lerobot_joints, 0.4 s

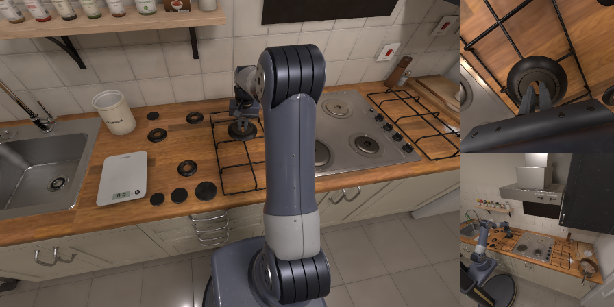R joints 1 45 70 0 64 11, 589 -11 97, 1 1 -100, 22 97 1, 11. Torso joints 566. Base. Head -10 52. Camera 16 141 675, 61 -11 -79, -17 -99 0
{"j1.pos": 1.5, "j2.pos": 44.7, "j3.pos": 70.5, "j4.pos": 0.5, "j5.pos": 64.4, "j6.pos": 11.3, "grip.pos": 10, "t1.pos": 566.3, "forward.pos": 0.0, "left.pos": 0.0, "turn_left.pos": 0.0, "pan.pos": -9.9, "tilt.pos": 51.9}

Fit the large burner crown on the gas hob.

{"j1.pos": 13.9, "j2.pos": 44.8, "j3.pos": 71.4, "j4.pos": 0.1, "j5.pos": 63.5, "j6.pos": 13.2, "grip.pos": 13, "t1.pos": 566.4, "forward.pos": 0.0, "left.pos": -0.1, "turn_left.pos": 0.0, "pan.pos": -9.9, "tilt.pos": 51.9}
